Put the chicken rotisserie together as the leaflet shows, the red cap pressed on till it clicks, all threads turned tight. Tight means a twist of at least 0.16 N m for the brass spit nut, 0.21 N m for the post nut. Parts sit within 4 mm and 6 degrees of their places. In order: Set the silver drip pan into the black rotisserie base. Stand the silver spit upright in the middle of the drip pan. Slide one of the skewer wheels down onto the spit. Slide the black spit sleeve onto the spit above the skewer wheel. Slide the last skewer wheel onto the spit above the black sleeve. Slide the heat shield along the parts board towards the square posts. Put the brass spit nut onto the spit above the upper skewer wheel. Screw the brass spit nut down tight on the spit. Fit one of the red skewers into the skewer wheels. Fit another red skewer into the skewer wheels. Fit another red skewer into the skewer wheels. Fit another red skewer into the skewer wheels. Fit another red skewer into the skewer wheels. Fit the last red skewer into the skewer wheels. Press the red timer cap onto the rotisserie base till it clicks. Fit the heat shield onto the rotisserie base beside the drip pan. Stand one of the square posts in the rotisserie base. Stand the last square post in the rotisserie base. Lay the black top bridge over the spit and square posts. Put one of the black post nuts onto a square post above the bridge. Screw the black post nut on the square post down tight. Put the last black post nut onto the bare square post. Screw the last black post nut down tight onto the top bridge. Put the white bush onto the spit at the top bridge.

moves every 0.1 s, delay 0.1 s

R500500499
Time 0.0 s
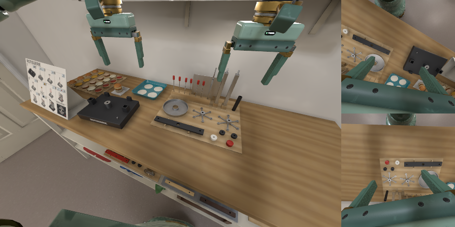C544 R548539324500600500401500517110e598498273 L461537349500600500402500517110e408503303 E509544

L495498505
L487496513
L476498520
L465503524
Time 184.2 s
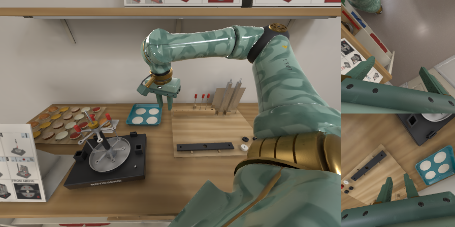C540 R496569346507599516408500540028e565514339 L318548212500600500423500436110e376521178 E460540

R537507541501510499500
R536507542501510500500
R535508542500510500500
R534508543500510499500e513517498
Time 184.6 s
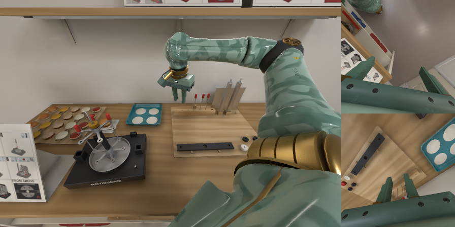C540 R511572363509599514415500553028e576521337 L318548212500600500423500436110e376521178 E460540

R533508544501510499500
R532509544501509499500
R531508544501508500500
R529508543501506500500
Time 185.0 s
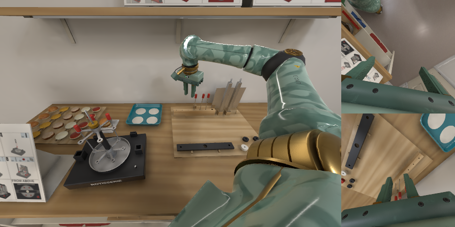C540 R525576382511599513424500564028e580527336 L318547212500600500423500436110e376521178 E460540

R525507540
R519506533
R512505524
R508503515
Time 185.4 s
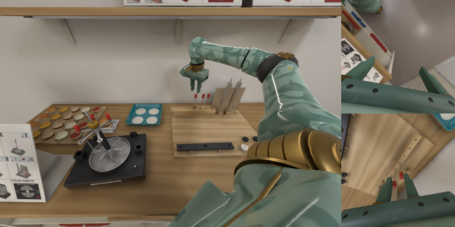C540 R535579398511599512427500568028e578529338 L318547212500600500423500436110e376521178 E460540

hold
hold
hold
R501508501
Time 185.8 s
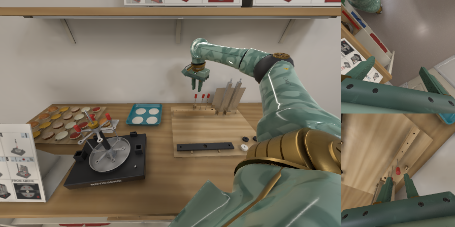C540 R537580402512599512427500568028e577529339 L318547212500600500423500436110e376521178 E460540

R501517502
R502521502
R503521502
R502518501
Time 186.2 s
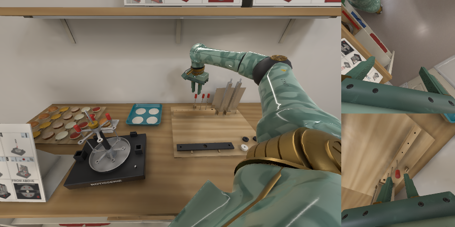C540 R537585402512598513427500568028e577531339 L318547212500600500423500436110e376521178 E460540

R502514501
R501507501
R501502500
hold
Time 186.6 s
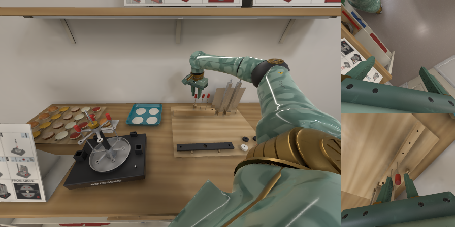C540 R538592403512599513427500568028e577534339 L318547212500600500423500436110e376521178 E460540

R500499499500500500471
R500499500
hold
hold
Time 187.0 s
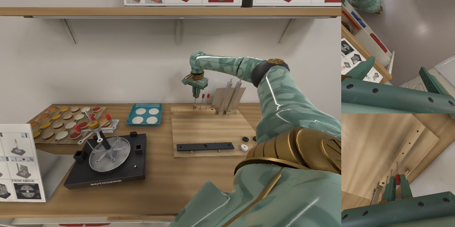C540 R538592403512599513427500568012e577533339 L318547212500600500423500436110e376521178 E460540

hold
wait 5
R500490499
R499480499
R499474499
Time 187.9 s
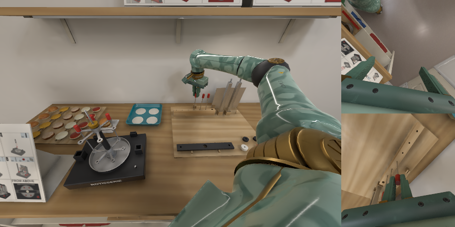C540 R538589403512598513427500568012e577533339 L318547212500600500423500436110e376521178 E460540

R499471499
R500471499
R500474496
R500481484
